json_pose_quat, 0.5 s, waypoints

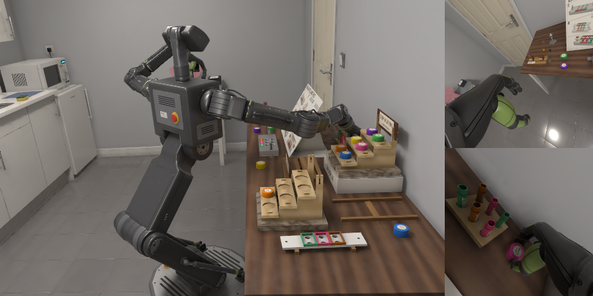R 641 -430 24, 0 0 -100, 91 -43 0, 36, tips 16 19 125, 24 70 125, 6 69 125, -10 40 63, -21 40 57. L 401 399 332, 0 -2 -100, -100 0 0, 56, tips 15 -12 124, 23 -82 126, 6 -82 125, -10 -40 66, -22 -39 60. Base. Camera -835 -1246 671, 60 72 -35, 75 -66 -7
{"right": {"position": [0.641, -0.430, 0.024], "rotation": [0.000, -0.844, -0.536, -0.002], "gripper": 0.036, "thumb": [0.016, 0.019, 0.125], "index": [0.024, 0.070, 0.125], "middle": [0.006, 0.069, 0.125], "ring": [-0.010, 0.040, 0.063], "little": [-0.021, 0.040, 0.057]}, "left": {"position": [0.401, 0.399, 0.332], "rotation": [0.005, 0.708, -0.706, 0.006], "gripper": 0.056, "thumb": [0.015, -0.012, 0.124], "index": [0.023, -0.082, 0.126], "middle": [0.006, -0.082, 0.125], "ring": [-0.010, -0.040, 0.066], "little": [-0.022, -0.039, 0.060]}, "base": [0.000, 0.000, 0.000]}

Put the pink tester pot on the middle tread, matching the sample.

{"right": {"position": [0.642, -0.430, 0.077], "gripper": 0.020, "thumb": [0.016, 0.030, 0.122], "index": [0.023, 0.064, 0.124], "middle": [0.006, 0.064, 0.124], "ring": [-0.010, 0.040, 0.058], "little": [-0.021, 0.040, 0.053]}, "left": {"position": [0.401, 0.398, 0.332], "middle": [0.007, -0.083, 0.125], "little": [-0.021, -0.039, 0.060]}}
